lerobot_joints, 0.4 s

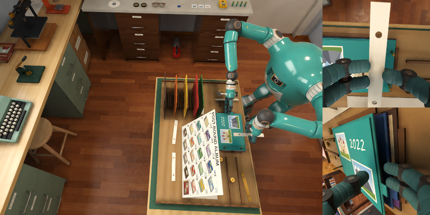R joints 139 50 -117 110 51 -9 -117, 534 86 853, 29 72 -64, -31 -56 -77, 21, tips 0 -19 145, 12 18 146, -12 21 146. L joints 137 76 -96 85 -68 96 104, 554 291 957, -6 2 -100, 39 92 0, 14, tips 0 16 130, 12 -15 131, -12 -15 131. Torso joints 347. Base. Camera 1150 496 2002, -16 -45 -88, -94 34 0
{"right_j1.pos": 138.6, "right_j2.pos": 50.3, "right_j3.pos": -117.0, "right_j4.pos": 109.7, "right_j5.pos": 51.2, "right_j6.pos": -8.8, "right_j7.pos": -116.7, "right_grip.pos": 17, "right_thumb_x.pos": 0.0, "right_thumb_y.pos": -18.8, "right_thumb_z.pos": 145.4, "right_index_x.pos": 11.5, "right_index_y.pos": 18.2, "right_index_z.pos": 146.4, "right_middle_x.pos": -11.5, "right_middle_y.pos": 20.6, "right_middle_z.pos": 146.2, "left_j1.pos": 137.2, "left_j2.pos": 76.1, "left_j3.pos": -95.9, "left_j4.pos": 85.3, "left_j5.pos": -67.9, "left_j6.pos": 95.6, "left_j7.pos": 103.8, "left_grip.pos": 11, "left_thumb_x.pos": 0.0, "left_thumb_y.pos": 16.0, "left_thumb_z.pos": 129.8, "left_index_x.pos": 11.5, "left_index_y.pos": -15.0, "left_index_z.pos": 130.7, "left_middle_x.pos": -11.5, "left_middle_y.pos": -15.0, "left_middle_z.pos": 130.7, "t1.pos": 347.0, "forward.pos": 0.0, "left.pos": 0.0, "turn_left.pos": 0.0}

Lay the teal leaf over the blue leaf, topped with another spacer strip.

{"right_j1.pos": 143.7, "right_j2.pos": 54.3, "right_j3.pos": -121.4, "right_j4.pos": 114.4, "right_j5.pos": 52.6, "right_j6.pos": -7.2, "right_j7.pos": -117.0, "right_grip.pos": 16, "right_thumb_x.pos": 0.0, "right_thumb_y.pos": -18.6, "right_thumb_z.pos": 145.4, "right_index_x.pos": 11.5, "right_index_y.pos": 17.8, "right_index_z.pos": 146.3, "right_middle_x.pos": -11.5, "right_middle_y.pos": 17.8, "right_middle_z.pos": 146.1, "left_j1.pos": 137.2, "left_j2.pos": 76.0, "left_j3.pos": -95.9, "left_j4.pos": 85.3, "left_j5.pos": -67.9, "left_j6.pos": 95.6, "left_j7.pos": 103.9, "left_grip.pos": 0, "left_thumb_x.pos": 0.0, "left_thumb_y.pos": 12.6, "left_thumb_z.pos": 127.6, "left_index_x.pos": 11.5, "left_index_y.pos": -12.3, "left_index_z.pos": 129.4, "left_middle_x.pos": -11.5, "left_middle_y.pos": -12.4, "left_middle_z.pos": 129.7, "t1.pos": 346.9, "forward.pos": -0.1, "left.pos": -0.2, "turn_left.pos": 0.0}
